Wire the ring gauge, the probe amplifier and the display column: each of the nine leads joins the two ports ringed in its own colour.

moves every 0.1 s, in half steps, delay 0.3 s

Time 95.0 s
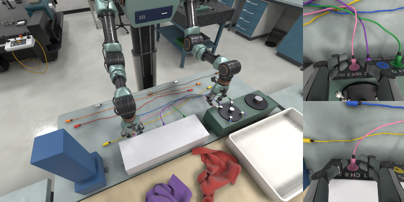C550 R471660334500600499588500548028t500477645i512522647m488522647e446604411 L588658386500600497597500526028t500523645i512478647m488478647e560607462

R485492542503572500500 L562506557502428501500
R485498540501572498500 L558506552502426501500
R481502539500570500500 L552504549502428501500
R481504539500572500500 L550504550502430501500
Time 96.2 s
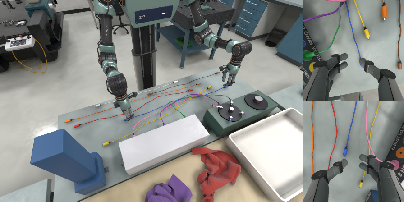C550 R459656360500600499559499419028t500477645i512522647m488522647e428615432 L619657425500600500486500599028t500523645i512478647m488478647e587610498

hold
hold
hold
hold
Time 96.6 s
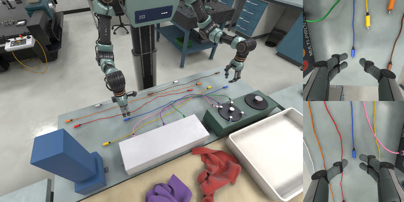C550 R456658367500600499538499407028t500477645i512522647m488522647e423616437 L628658434500600500463500593028t500523645i512478647m488478647e595606506

R497498503
hold
hold
hold
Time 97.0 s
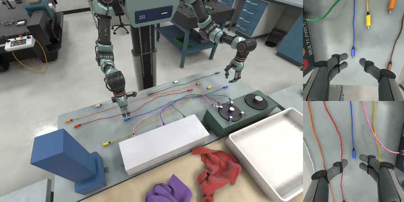C550 R456658366500600500537500407028t500477645i512522647m488522647e423616437 L628658434500600500462500593028t500523645i512478647m488478647e595606506

R498514499 L497512500
R500530497 L497528500
R500546497502500501500 L497546500
R497554497 L500554500
